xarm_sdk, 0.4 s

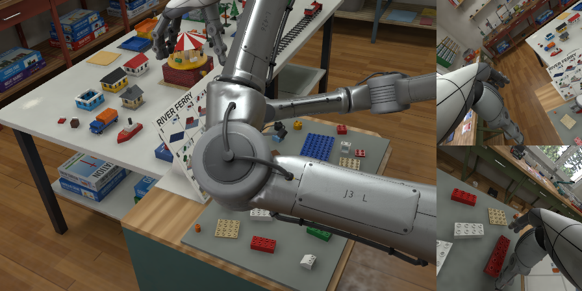R 693 -224 75, 0 0 -100, 34 94 0, 104, tips 9 -10 133, 26 112 135, 7 113 135, -11 44 72. L 675 -5 599, 0 0 -100, -100 0 0, 104, tips 9 10 133, 25 -112 135, 6 -113 135, -11 -113 131. Base. Camera 293 661 957, 37 -71 -60, -90 -42 -6
right.set_servo_cartesian([692.5, -223.7, 74.7, 179.9, -0.3, 160.3])
right.set_gripper_position(850)
right.move_thumb(8.7, -10.1, 133.0)
right.move_index(25.9, 112.2, 134.9)
right.move_middle(6.5, 112.7, 135.3)
right.move_ring(-11.0, 43.8, 71.7)
left.set_servo_cartesian([674.8, -4.8, 599.5, 179.9, 0.1, -90.0])
left.set_gripper_position(850)
left.move_thumb(8.8, 9.9, 133.1)
left.move_index(24.9, -112.5, 134.8)
left.move_middle(6.5, -112.5, 135.3)
left.move_ring(-11.4, -113.3, 131.3)
base.move(0.0, 0.0, 0.0)

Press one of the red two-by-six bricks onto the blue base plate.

right.set_servo_cartesian([696.1, -219.8, 48.0, 179.9, 0.2, 160.4])
right.move_thumb(8.8, -9.9, 133.1)
right.move_middle(6.5, 112.7, 135.4)
right.move_ring(-10.7, 43.5, 72.0)
left.set_servo_cartesian([674.9, -4.7, 599.4, 179.9, 0.1, -90.0])
base.move(0.1, -0.1, 0.0)
